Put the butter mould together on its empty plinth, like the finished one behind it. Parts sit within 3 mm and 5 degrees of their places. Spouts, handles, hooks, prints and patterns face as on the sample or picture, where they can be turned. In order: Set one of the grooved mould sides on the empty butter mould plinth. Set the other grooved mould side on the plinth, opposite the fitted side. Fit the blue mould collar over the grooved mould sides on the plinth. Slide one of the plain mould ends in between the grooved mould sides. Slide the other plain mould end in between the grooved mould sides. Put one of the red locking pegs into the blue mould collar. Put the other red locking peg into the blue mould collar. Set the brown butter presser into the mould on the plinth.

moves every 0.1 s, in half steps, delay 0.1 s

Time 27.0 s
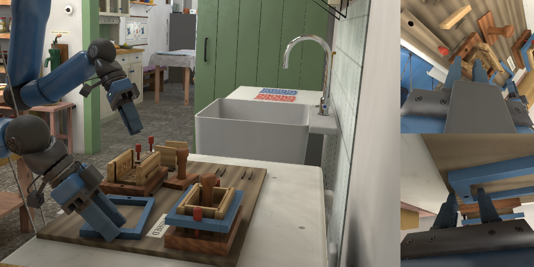C513 R471597448568573496506500600034e359561484 L466573546545583467533451420023e374559593

hold
hold
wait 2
R500486500
R500470500
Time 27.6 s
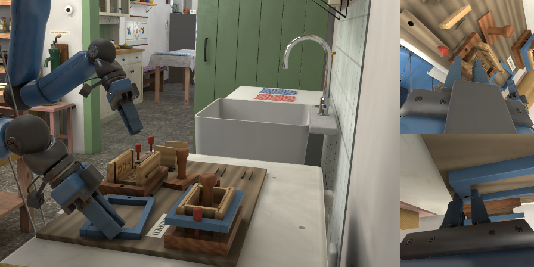C513 R471597448568573496506500600018e359561484 L466573546545583467533451420023e374559593

R500454500
R501442502
R499430513500502500500
R498424532501504502500
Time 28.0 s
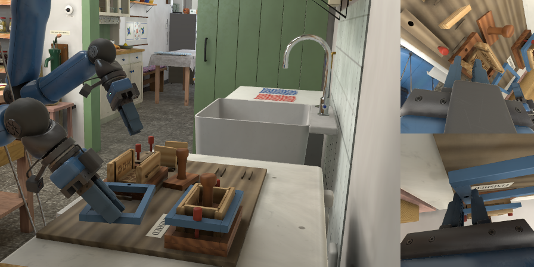C513 R471586449568573496506500600018e361561483 L466573546545583467533451420023e374559593

R495430564500506500500
R493444593500508500500
R491464610502510499500
R491482617502510499500
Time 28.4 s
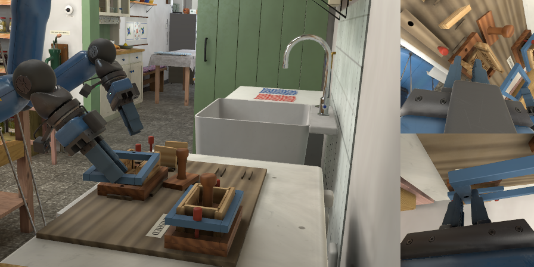C513 R470572465568573491512501599018e358561480 L466573546545583468533451420023e374559593

R492498614502510499500
R493510608502510499500
R494518591502508499500
R495524570502506499500
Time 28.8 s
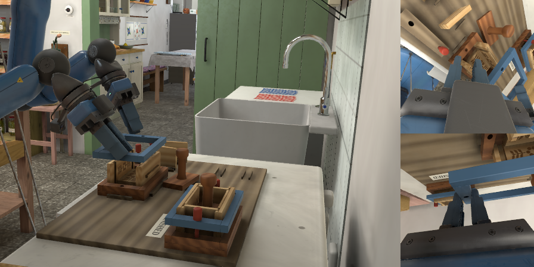C513 R469572489567573486520501598018e360561476 L466573546545583468533451420023e374559593

R497526542
R498522521501500502500
R498512509
hold
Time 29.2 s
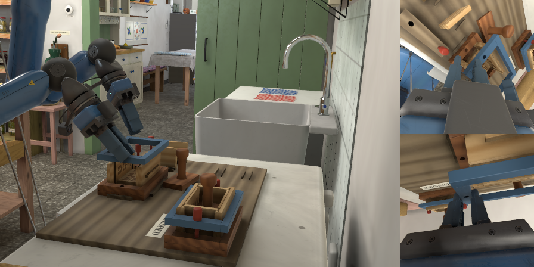C513 R468577497566573484522501597018e361561475 L466573546545583467533451420023e374559593

hold
hold
R501504498501500498500
R501510498
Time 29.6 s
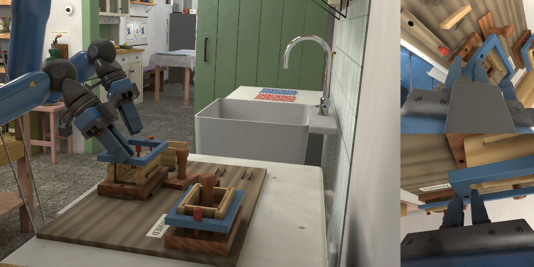C513 R468577498566573485522500598018e361561475 L466573546545583467533451420023e374559593

R499512498
R498512501
R498514501
R500518500
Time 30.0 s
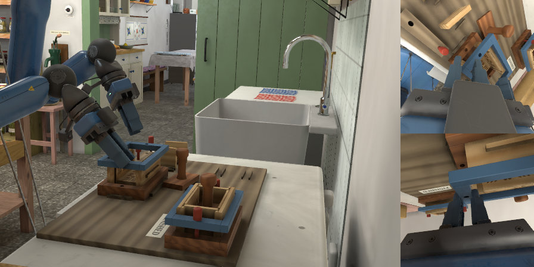C513 R468580497567573485522500597018e360561475 L466573546545583467533451420023e374559593

R500518500
R500518500
R498516501
R500512500
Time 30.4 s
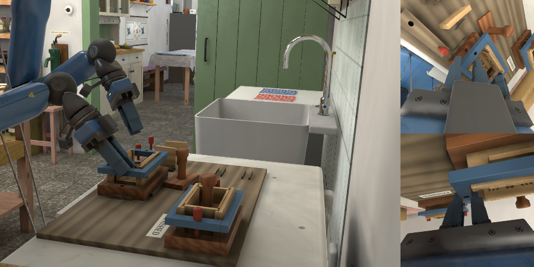C513 R468584497567573485522500597018e358561474 L466573546545583467533451420023e374559593

R500508500
R500504500
R500502500
hold
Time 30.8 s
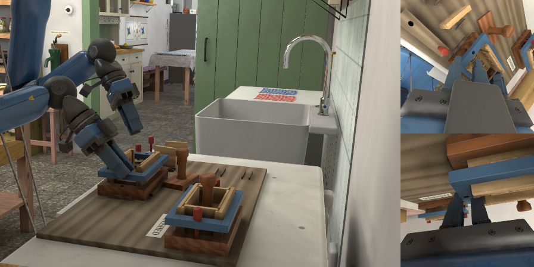C513 R468586497567573485522500597018e358561474 L466573546545583467533451420023e374559593

hold
R500500500500500500512
hold
hold
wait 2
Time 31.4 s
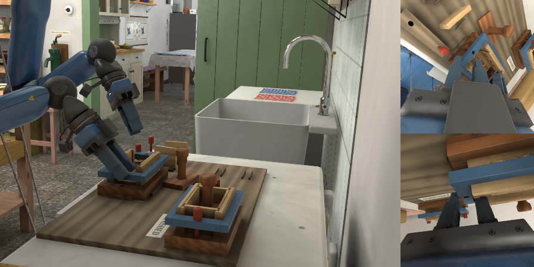C513 R468586497567573485522500597030e358561474 L466573546545583467533451420023e374559593

hold
R500492500 L503500503503502497505
R500478500 L511500511507504494500
R504464501502502501500 L522502521514508492500
R509456504505504505500 L536502533523514485500
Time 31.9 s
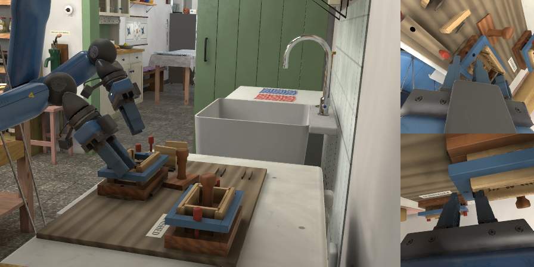C513 R468583497567573485522500597030e358561474 L468573548547583470530453417028e374559593

R521458509511510511500 L550504544530518481500
R538464516520518519500 L559506554537522477500
R550472523528524525500 L564508557539524475500
R557474528533526528500 L563510555539522475500
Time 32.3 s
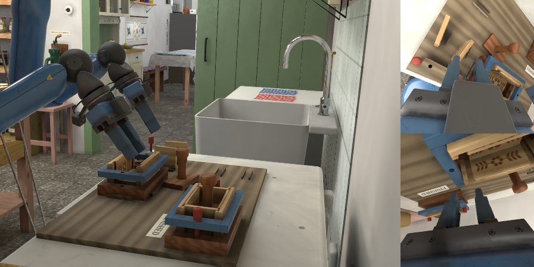C513 R476573501555583489535489593030e377561482 L481575559557580483507475403028e377560589

R560474531535526530500 L555510549535520478500
R563472532537526527500 L544512540528518482500
R560474531537528527500 L533514528521512486500
R560476531537528527500 L519514517514506490500
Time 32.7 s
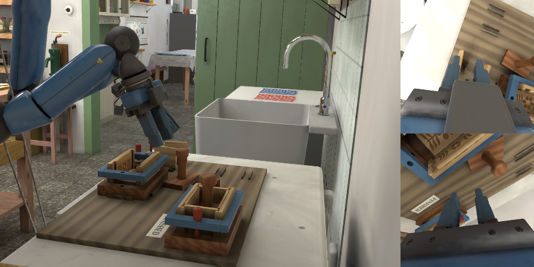C513 R488568507537593502555476580030e398557487 L491577568566575491493495400028e378560587

R561474533537526527500 L508510508507504494500
R559474533537526529500
R559476531536528532500
R559476531536526533500 L500500500
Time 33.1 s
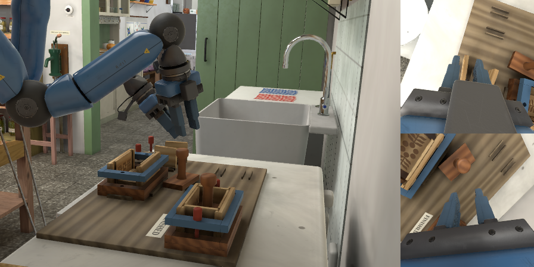C513 R503563515516595526578472555030e424543488 L493579569569572493490500400028e378560587

R559476531534526534500
R559476531532526535500
R559476531532524535500
R557478532530522533500
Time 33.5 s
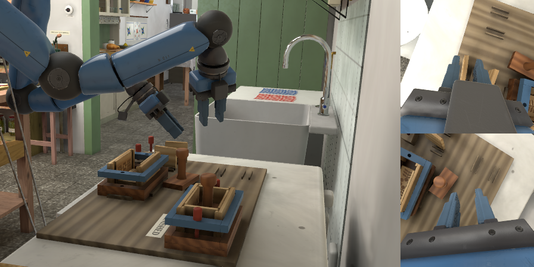C513 R517557522498587549593484533030e441526486 L493579569569572493490500400028e378560587

R551480527526520528500
R544482523523518523500
R534486518517514516500
R524492512511510509500
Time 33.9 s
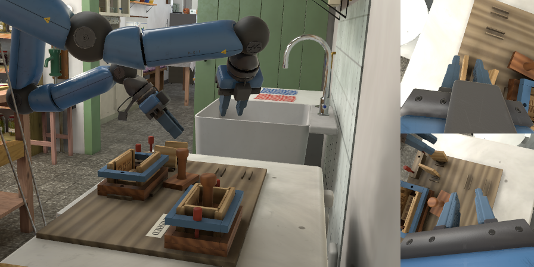C513 R526553526490577563598497519030e451511485 L493579569569572493490500400028e378560587

R512496507508506506500
R505498503
hold
hold
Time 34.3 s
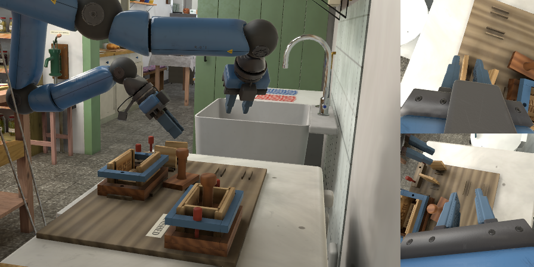C513 R528552528489573567599500516030e455501484 L493579569569572493490500400028e378560587

L500510500
L500522500
L500524500
L500520500
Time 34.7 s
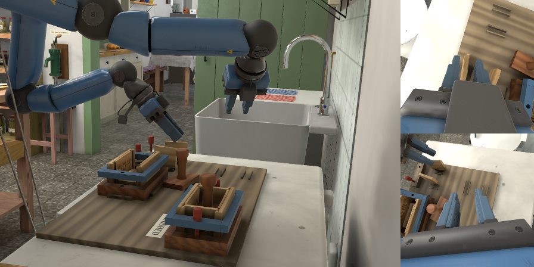C513 R528553528489573567599500516030e455501484 L493582569568573493490500400028e377560587

L500512500
L500506500
hold
hold
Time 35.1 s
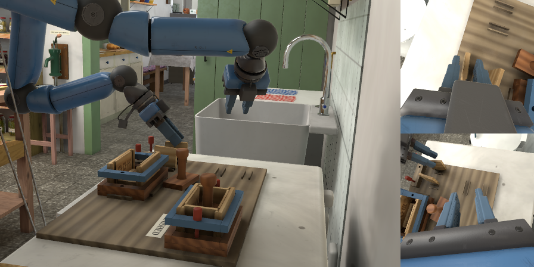C513 R528553528489574567599500516030e455501484 L493585569569572493490500400028e376560587

L498500501500498500472
hold
hold
hold
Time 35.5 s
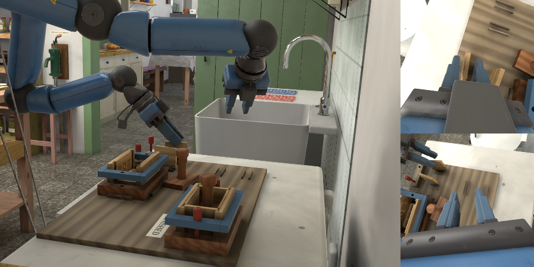C513 R528553528489574567599500516030e455501484 L493585569569572494491500400020e376560588

hold
hold
hold
hold
L500486500
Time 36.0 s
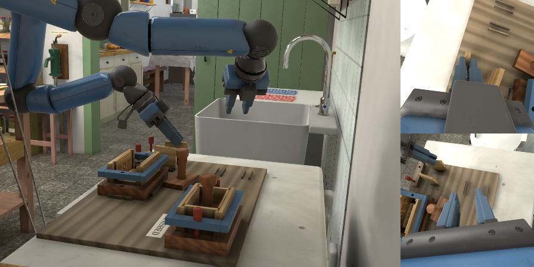C513 R528553528489574567599500516030e455501484 L493585569569572494491500400008e376560588

L500468500
L500454500
L498442494
L489436476500502500500
